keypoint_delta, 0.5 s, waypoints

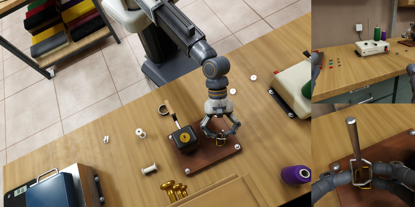R 64 715 183, -1 68 -73, -100 1 2, 26, tips 0 -24 130, 12 19 131, -12 19 131. L 462 575 926, 5 7 -100, -99 9 -5, 126, tips 0 75 145, 12 -74 147, -12 -74 147. Camera 779, -21 88 42, 97 23 0

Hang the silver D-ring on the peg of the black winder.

R500523500485499501514499501t500507497i500494498m500494498 L500500500
